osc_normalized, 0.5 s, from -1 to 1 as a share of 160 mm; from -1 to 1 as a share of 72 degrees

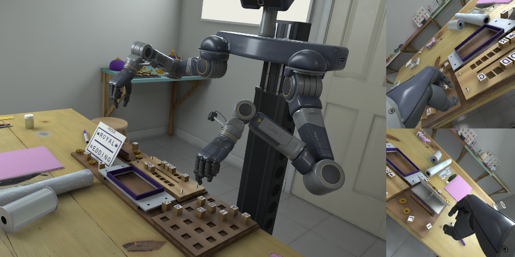R 415 -361 184, 0 0 -100, 98 18 0, 13, tips 15 27 124, 15 67 126, 7 43 74, -10 40 66, -22 39 60. L 405 133 74, 3 0 -100, -100 -1 -3, 13, tips 15 -27 124, 16 -66 125, 6 -44 74, -10 -41 65, -22 -39 59. Base. Camera 1062 742 530, -66 -69 -32, -74 66 10

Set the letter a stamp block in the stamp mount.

[0.000, 0.002, 0.001, 0.000, 0.000, 0.000, 0.75, 0.000, 0.000, 0.000, 0.000, 0.000, 0.000, 0.000, 0.000, 0.000, 0.000, 0.000, 0.000, 0.000, 0.000, 0.000, 0.001, 0.647, 0.000, -0.006, 0.014, -0.004, 0.73, 0.000, 0.000, 0.000, 0.000, 0.000, 0.000, 0.000, 0.000, 0.000, 0.000, 0.000, 0.000, 0.000, 0.000, 0.000, 0.000, 0.000, 0.000]
